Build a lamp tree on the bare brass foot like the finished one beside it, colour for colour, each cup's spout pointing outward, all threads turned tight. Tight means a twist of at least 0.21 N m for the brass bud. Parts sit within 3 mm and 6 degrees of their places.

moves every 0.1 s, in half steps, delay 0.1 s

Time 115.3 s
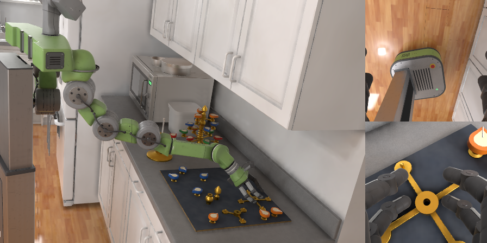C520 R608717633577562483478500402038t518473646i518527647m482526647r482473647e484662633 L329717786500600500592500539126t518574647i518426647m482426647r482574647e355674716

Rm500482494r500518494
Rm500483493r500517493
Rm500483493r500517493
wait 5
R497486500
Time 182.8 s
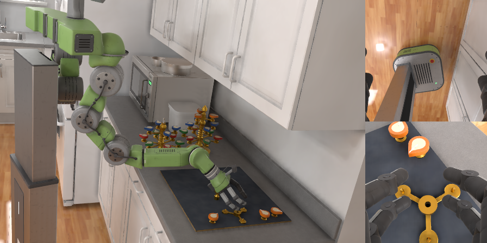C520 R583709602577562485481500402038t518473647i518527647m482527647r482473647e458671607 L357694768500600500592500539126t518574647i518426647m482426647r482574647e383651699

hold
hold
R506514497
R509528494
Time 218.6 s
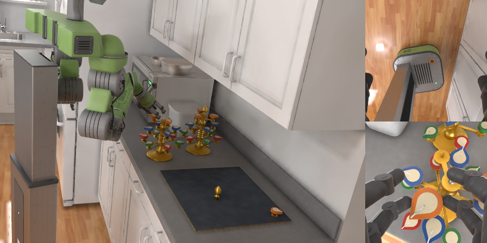C520 R488670724551570549570500428046t518469647i518531647m482529647r482473646e446656623 L357695769500600500592500539126t518574647i518426647m482426647r482574647e383651699

Rm500500499r500497500
Rm500497500r500501501
Rm500496500
hold
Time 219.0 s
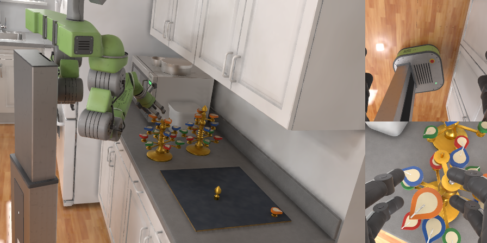C520 R488670724551570549570500428046t518469647i518531647m482535646r482465646e446656623 L357695769500600500592500539126t518574647i518426647m482426647r482574647e383651699

Rr500502500
Rr500501500
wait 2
R501476496m500498500r500502500e501498510
R504452493500502500500e504498521 Le500500500
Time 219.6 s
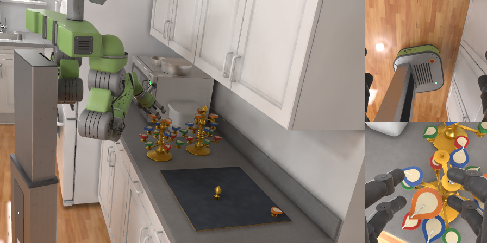C520 R488670724551570549570500428046t518469647i518531647m482533646r482467647e446656623 L357695768500600500592500539126t518574647i518426647m482426647r482574647e383651699

R521438479500506500500e507496518
R543442461500508500500e511500511 Le500498500
R567460440500514500500e513502493
R584482426500518500500e512504477
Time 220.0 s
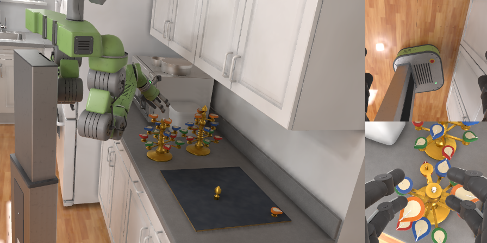C520 R497657717554570546565500424046t518469647i518531647m482531647r482469647e448656625 L357695769500600500592500539126t518574647i518426647m482426647r482574647e383651699

R591500419500520500500e510506470
R593508418500520500500e507510470
R593516418500520500500e507512473 Le499500501
R593520420499520499500
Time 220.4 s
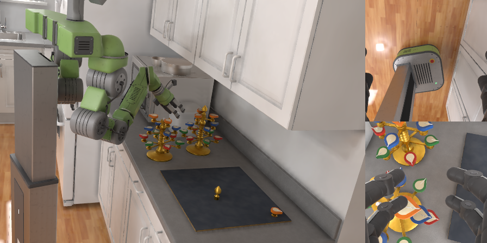C520 R516659700559571539554501416046t518469647i518531647m482531647r482469647e450658619 L357695768500600500592500539126t518574647i518426647m482426647r482574647e383651699

R593524420499520499500
R593524420499520499500
R593524418500520500500
R591524419500520500500
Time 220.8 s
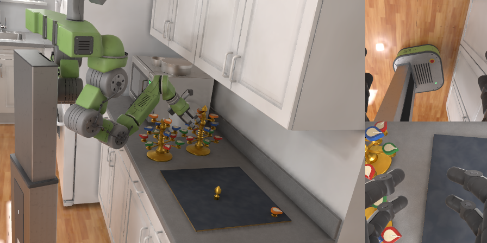C520 R533663686564571531544500410046t518469647i518531647m482531647r482469647e451659616 L357695768500600500592500539126t518574647i518426647m482426647r482574647e383651699

R591524419499520499500
R593522420500520497500
R593524420500520497500
R593524420499520499500
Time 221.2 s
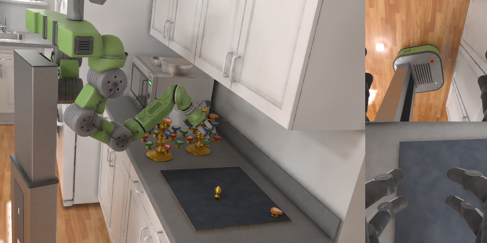C520 R555669667568571521529500404046t518469647i518531647m482531647r482469647e457661615 L357695768500600500592500539126t518574647i518426647m482426647r482574647e383651699

R593524420500520500500
R593522420501520499500
R593524420499520499500
R591524422499520499500
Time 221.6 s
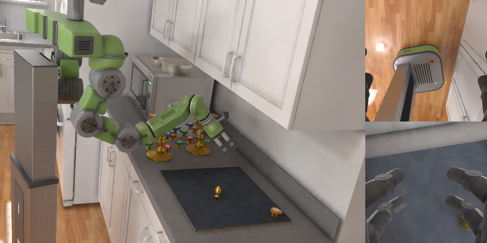C520 R572674652569571513517501401046t518469647i518531647m482531647r482469647e463660616 L357695768500600500592500539126t518574647i518426647m482426647r482574647e383651699

R593522423499520499500
R593522420500520497500
R593524420500518497500
R591526422500518500500
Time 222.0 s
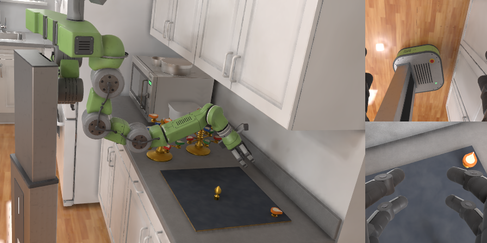C520 R594680633571571501502500400046t518469647i518531647m482531647r482469647e479658615 L357695768500600500592500539126t518574647i518426647m482426647r482574647e383651699

R591530425500518500500
R590538426500520497500
R584550429500518497500
R578560434499516499500
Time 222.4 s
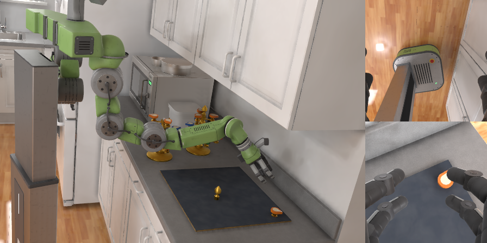C520 R613688617570571492489500401046t518469647i518531647m482531647r482469647e494654613 L357694768500600500592500539126t518574647i518426647m482426647r482574647e383651699

R563572447499514499500
R547580462499510499500
R526572480
R511554492500502497500
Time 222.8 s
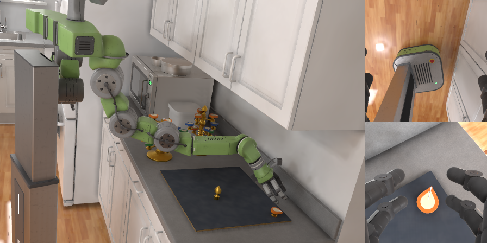C520 R624702608569571487481500402046t518469647i518531647m482531647r482469647e502652611 L357694768500600500592500539126t518574647i518426647m482426647r482574647e383651699

R500530500
hold
hold
R499498501500500500500
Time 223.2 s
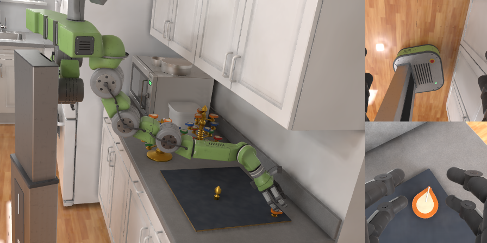C520 R624708608570571486481500402046t518469647i518531647m482531647r482469647e504653611 L357694768500600500592500539126t518574647i518426647m482426647r482574647e383651699

R499498501
R499500501
R499512501
R499524501
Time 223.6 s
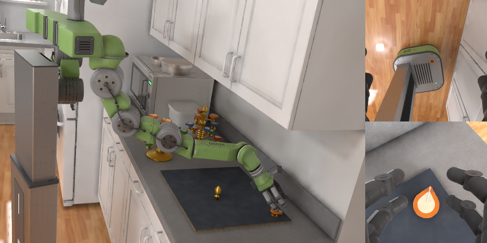C520 R624708608569571486481500402046t518469647i518531647m482531647r482469647e504653611 L357694768500600500592500539126t518574647i518426647m482426647r482574647e383651699

R497532503
R497530500
R499516499
hold
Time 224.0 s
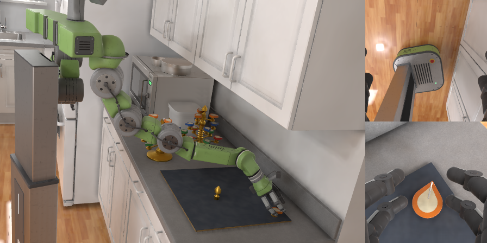C520 R624715608569571486481500402046t518469647i518531647m482531647r482469647e506654611 L357694768500600500592500539126t518574647i518426647m482426647r482574647e383651699

R497498500
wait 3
R497498500
R496496501
hold
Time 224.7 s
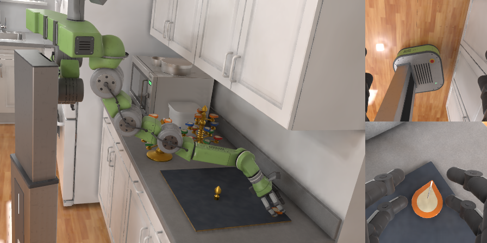C520 R624715609569571486481500402046t518469647i518531647m482531647r482469647e506654611 L357694768500600500592500539126t518574647i518426647m482426647r482574647e383651699

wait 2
Rm500490501r500511501
Rm500482496r500518496
Rm500482495r500518495
Rm500482494r500518494
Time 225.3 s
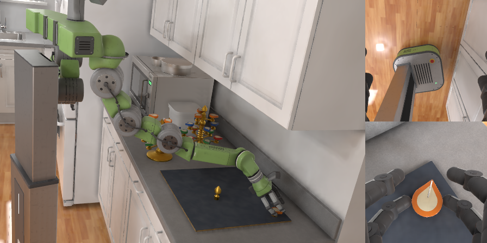C520 R624714609569571486481500402046t518469647i518531647m482525647r482476647e505654611 L357694768500600500592500539126t518574647i518426647m482426647r482574647e383651699

hold
Rm500483494r500517494
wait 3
R491476506500498500500
R483452514500494500500
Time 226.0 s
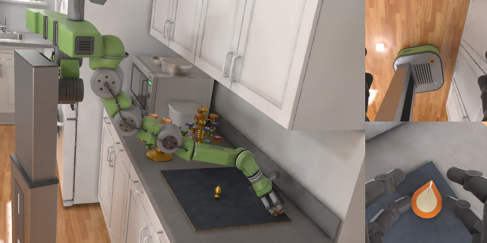C520 R624714609569571486481500402046t518469647i518531647m482524646r482476646e505654611 L357694768500600500592500539126t518574647i518426647m482426647r482574647e383651699

R461438538500486500500
R439440560500480500500
R423446578500474500500e428532512
R417454587500472500500e428530512
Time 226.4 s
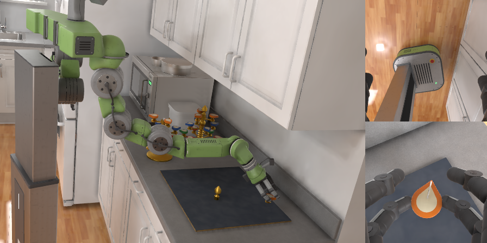C520 R613701620571571496494500400046t518469647i518531647m482524646r482476646e492659613 L357694768500600500592500539126t518574647i518426647m482426647r482574647e383651699

R414462590501470501500e431524509
R413464591501468501500
R413466591501468501500
R414466590500470500500
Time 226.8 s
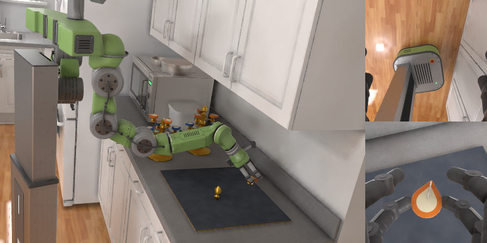C520 R595693640570571511516500401046t518469647i518531647m482524646r482476646e478663615 L357694768500600500592500539126t518574647i518426647m482426647r482574647e383651699

R414466590500470500500
R413466591501468501500
R413466591501468501500
R414466592501468501500
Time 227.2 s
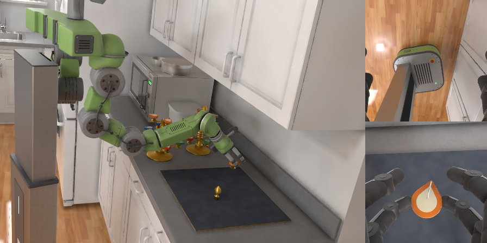C520 R580687657567571524534500406046t518469647i518531647m482524646r482476646e470664616 L357694768500600500592500539126t518574647i518426647m482426647r482574647e383651699

R416468591500468503500
R414466590499468501500
R414466590500470500500
R413466591501470501500
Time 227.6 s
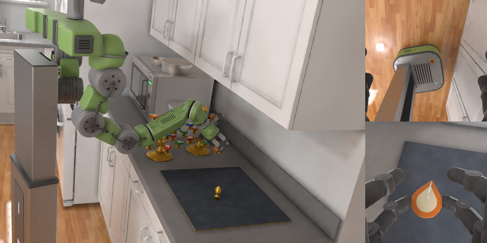C520 R560679678559571539556499417046t518469647i518531647m482524646r482476646e461662617 L357695768500600500592500539126t518574647i518426647m482426647r482574647e384651699

R413466591501468501500
R413466591501468501500
R416466591501468501500e497492520
R416466591501468501500e501492524
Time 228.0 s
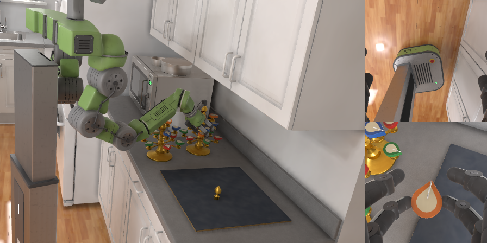C520 R544673695550571550571500429046t518469647i518531647m482524646r482476646e459661619 L357695768500600500592500539126t518574647i518426647m482426647r482574647e383651699

R416466591501468501500e504490530
R414466590501470501500
R414466590500470500500
R416464588500468500500
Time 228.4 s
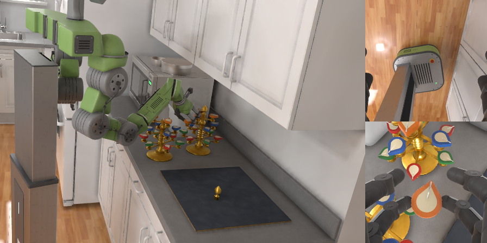C520 R524665718537571560586500448046t518469647i518531647m482524646r482476646e460658626 L357695768500600500592500539126t518574647i518426647m482426647r482574647e383651699

R420466584501470501500
R427474577501474501500
R443488559501478501500
R460500539501484501500
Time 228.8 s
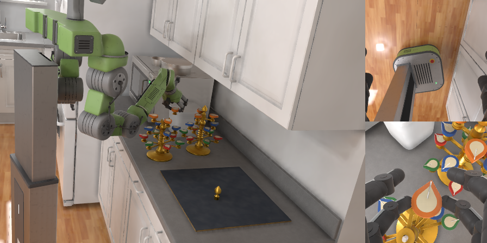C520 R509660734524571566594500465046t518469647i518531647m482524646r482476646e460653635 L357695769500600500592500539126t518574647i518426647m482426647r482574647e383651699

R479504518
hold
hold
hold
